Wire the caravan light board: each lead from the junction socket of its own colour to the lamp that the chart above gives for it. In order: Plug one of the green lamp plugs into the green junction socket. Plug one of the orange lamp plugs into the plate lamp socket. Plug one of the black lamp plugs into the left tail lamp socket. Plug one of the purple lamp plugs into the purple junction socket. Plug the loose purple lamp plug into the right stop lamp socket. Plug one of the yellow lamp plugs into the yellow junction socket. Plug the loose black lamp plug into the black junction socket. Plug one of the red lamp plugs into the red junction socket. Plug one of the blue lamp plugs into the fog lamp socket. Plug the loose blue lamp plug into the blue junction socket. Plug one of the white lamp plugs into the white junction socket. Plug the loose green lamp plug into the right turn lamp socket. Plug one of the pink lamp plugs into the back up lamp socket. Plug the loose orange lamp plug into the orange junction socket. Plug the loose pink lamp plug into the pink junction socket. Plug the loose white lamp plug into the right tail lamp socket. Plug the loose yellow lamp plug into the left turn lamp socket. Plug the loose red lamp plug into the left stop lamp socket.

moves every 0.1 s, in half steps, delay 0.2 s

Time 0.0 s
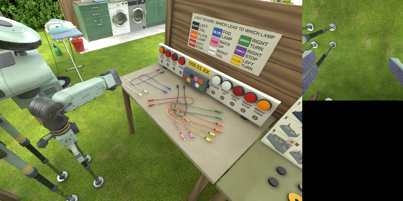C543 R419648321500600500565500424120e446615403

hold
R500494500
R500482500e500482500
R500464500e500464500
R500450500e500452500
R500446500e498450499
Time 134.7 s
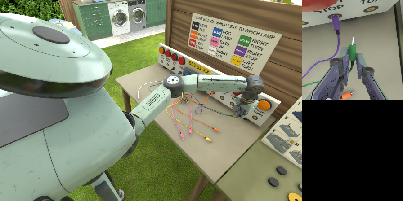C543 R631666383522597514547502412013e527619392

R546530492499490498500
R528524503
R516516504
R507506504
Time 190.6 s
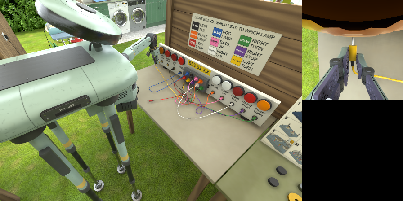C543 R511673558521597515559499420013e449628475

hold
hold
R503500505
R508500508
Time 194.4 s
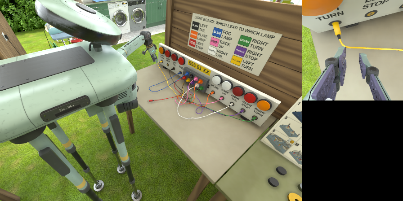C543 R508664548535593512530501405024e434629471

R493502409501588504500e486512495
R496502412503590503500e493512498
R496502414503592503500e498508499
R495500417503590503500e498488499
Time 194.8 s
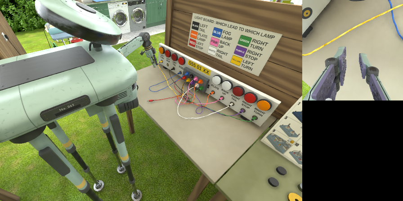C543 R505664528533594492470503405024e427631468

R495500419503588503500e492460492
R495500419504588501500e492456492
R497502418504588501500e493456489
R497500418504588499500e492446486
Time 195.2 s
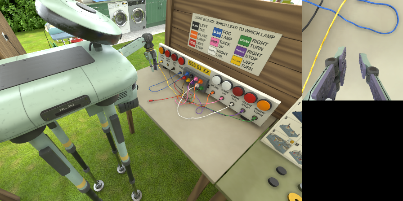C543 R505664513522595479424504436024e425629467

R496500414504588499500e495454487
R496500412503588497500e494454485
R496500414501586498500e495470489
R494500413501586498500e495492495
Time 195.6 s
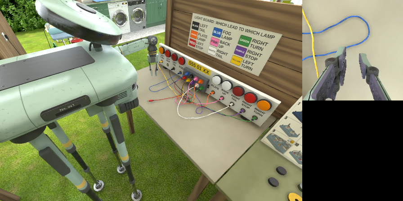C543 R504664493505597474400505502024e423619464

R495500408501586496500e493504498
R495502402501584496500e494510500
R495504400501580496500e497518503
R494508398499576496500e500522506
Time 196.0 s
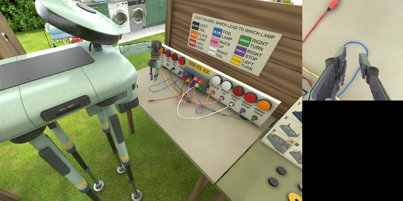C543 R503664475491597478420506560024e422615463

R492512399499570496500e500520506
R493522411497558497500e502520508
R496530429497542497500e506522509
R499530457498522499500
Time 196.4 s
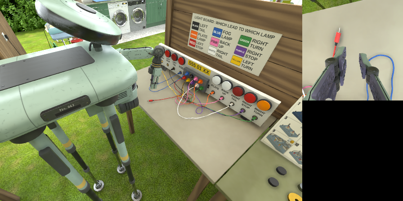C543 R501665457484598485457507590024e421619463

R500524475498510499500
R500514492
hold
hold
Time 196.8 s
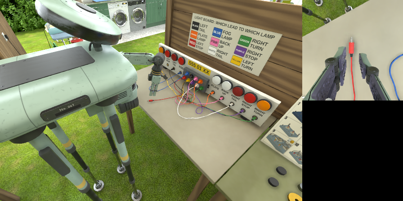C543 R500672443483598489483508598024e422622465

R500500500
R500504500
R501518498
R501536496
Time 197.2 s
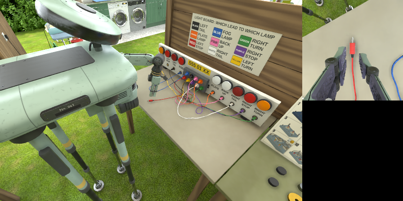C543 R500672443483598488483509598024e422623465

R500548494e501516502
R501552496
R501542498
R501532498
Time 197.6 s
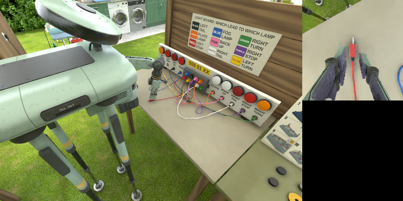C543 R500680442483598488483509598024e422626465

R501518498
R499508498
hold
hold
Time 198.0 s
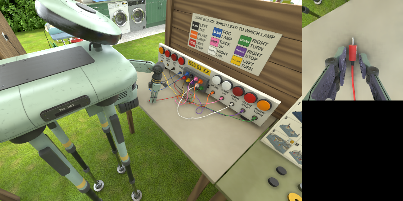C543 R501686442483598489483509598024e422630466

R500504500500500500476
hold
hold
R499504498498500501500
hold
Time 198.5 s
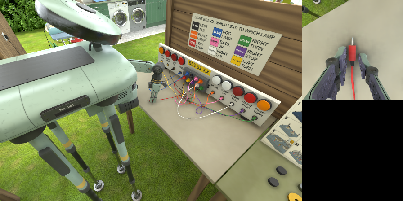C543 R501686442483598489483508598020e422630466

hold
hold
hold
R501490502
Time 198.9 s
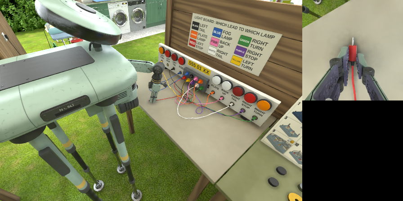C543 R501686442483598488483509598013e422630466

R501476504501498502500
R501450510501488502500e501468496
R504432522500474500500e493458489
R507428544500454500500e488454485
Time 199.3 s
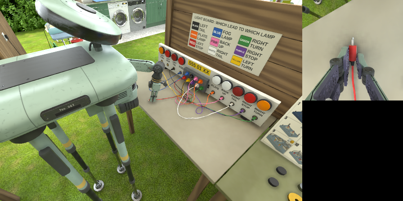C543 R501684442483598489483509598013e423629466

R512436561501436502500e488456485
R513454573501426504500e493462487
R514472579501422504500e495468489
R513486581501420502500e495474489
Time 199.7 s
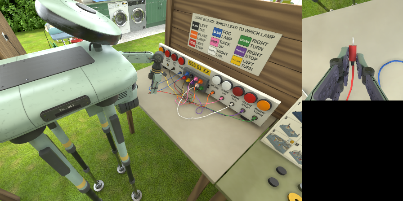C543 R502670450486598484454508588013e421620463

R512494579501418502500e496480491
R511498576501416502500e496484493
R513500573501416504500e498484494
R512500569501418502500e500484494
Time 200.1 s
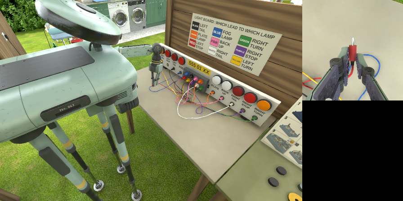C543 R505666467495597478413507549013e420614461

R512500569501416502500e500482494
R512500569501414502500e500482494
R512500569501414502500e503482495
R511500567498416501500e502496499
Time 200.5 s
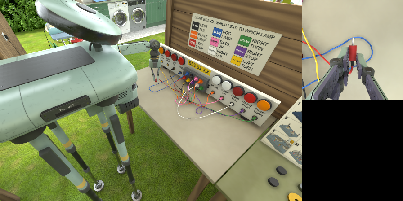C543 R507666481507597478401505491013e420611460

R513500565498416501500e502512506
R513502567498414501500e505506505
R513500567498416501500e508490500
R512498571500416500500e511490503
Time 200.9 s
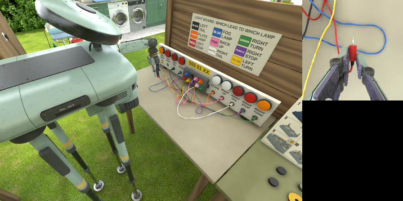C543 R510665496518597484425503434013e421610460

R512500571500416500500e513504509
R517502572499416498500
R518504576499416498500
R521504581499418498500
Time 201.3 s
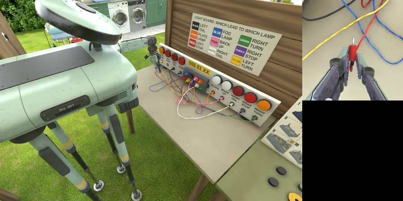C543 R513665510524597495475502403013e423610462

R524508583499422498500e545508523
R529514581499430498500
R534522574501442498500
R534526559502462499500
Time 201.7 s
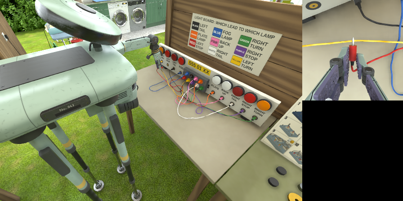C543 R516666525525597507526500403013e431610465

R530526544502482499500
R522522527502494499500
R514514515
R506506507
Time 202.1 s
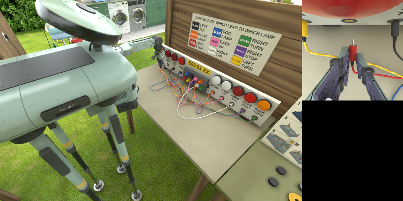C543 R523671539522597515558499419013e443614471

hold
R500500500
hold
hold
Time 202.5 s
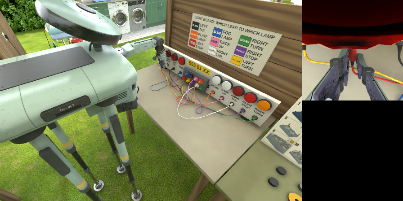C543 R525673542522596516559500419013e445616472

hold
R503500505500496500500
R509500510501494502500
R511502512501496502500e521494503
R513502509502498499500
R511498510505500495500
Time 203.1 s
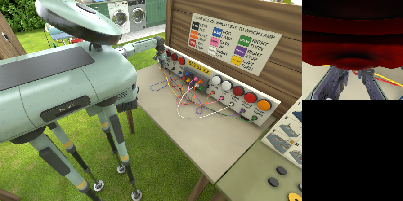C543 R526673543521596516561500421013e446616472

R510498506508500490500
R508496506509500487500
R510492506509500487500
R512490507510500489500
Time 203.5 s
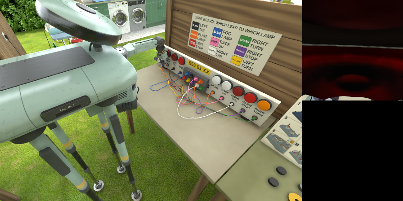C543 R528674544525595520562500421013e447615472

R517490510510500489500
R515498509
R517496508
R519496510
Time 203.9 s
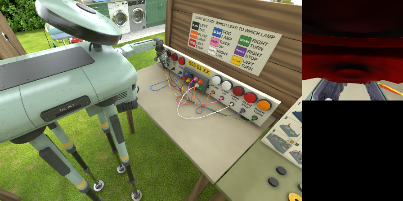C543 R530673545530592524562500421013e443616471

R519498508
R516498506
R516498506
hold
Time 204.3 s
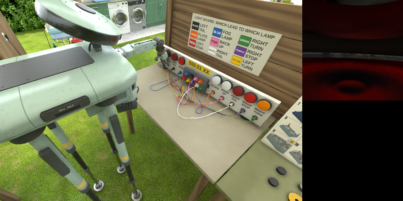C543 R531673546530592525562501422013e445617472

hold
R505498503500500500500
R498500499
R495500497
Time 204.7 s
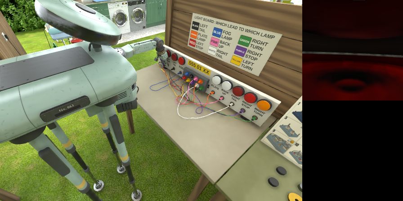C543 R531673546530592524562501421013e444617472

R497500497498500501511
R498500499
hold
hold
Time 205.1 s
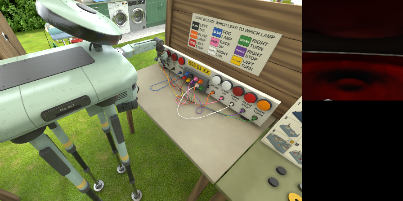C543 R531673546530592524562500421016e444617472

hold
hold
R497490497e497488497
R492480494e492482494
R484462488e485474489
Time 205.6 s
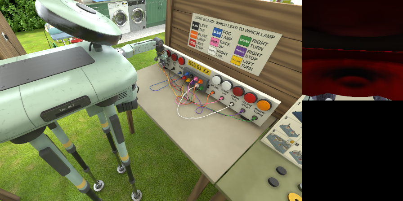C543 R530673546530592524562500421024e444617472

R476448479501500502540e475470484
R466434463501500502540e460460475
R456434451499500502540e447470470
R451440438496500501540e439484470
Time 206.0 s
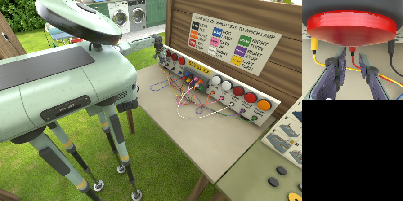C543 R527666543530592524562501421024e440612469

R449448431496500501540e435498471
R445452425497500503538e432504468
R445456425497500503500e439492462
R447458425495500503500e443498465
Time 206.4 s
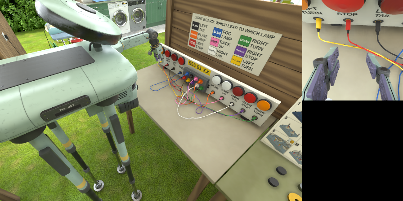C543 R516652529529593524562501422056e428608463

R450460428e449508470
R457466439
R465474451
R477482467
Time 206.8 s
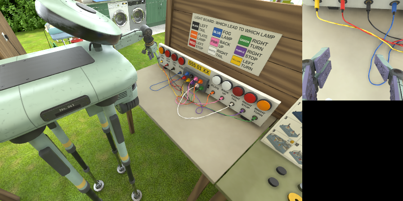C543 R507644516527594523562501422080e415608456

R486488479
R494496491
hold
hold
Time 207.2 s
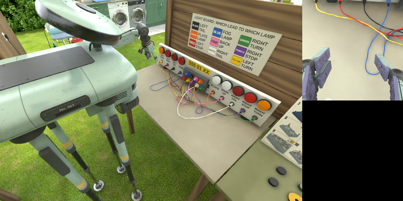C543 R501639508527594522562500422080e409607451

R500500500499500502500
hold
hold
hold
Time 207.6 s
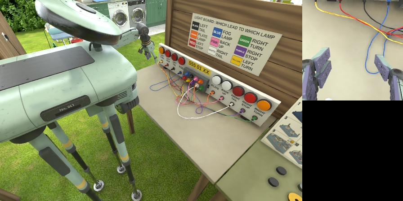C543 R501639508526594521562500422080e410607451

hold
hold
hold
hold
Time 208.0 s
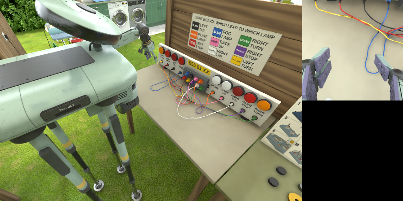C543 R501639508526594521562500422080e410607451

hold
hold
hold
hold
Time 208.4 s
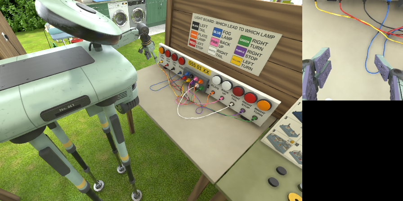C543 R501639508526594521562500422080e410607451

done
